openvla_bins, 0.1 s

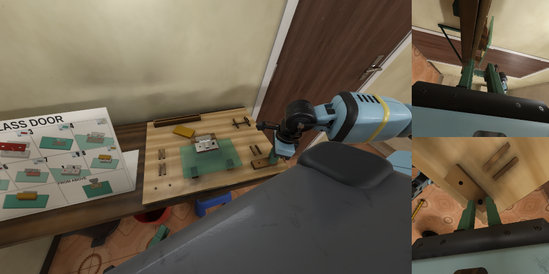R 258 81 536, 0 67 74, 28 -71 65, 21. L -122 275 399, 40 -68 61, -1 -67 -74, 24. Base. Head -27 48. Camera 1366, 0 -67 -74

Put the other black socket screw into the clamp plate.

128 128 128 128 128 128 49 128 128 128 128 128 128 55 128 128 128 128 128
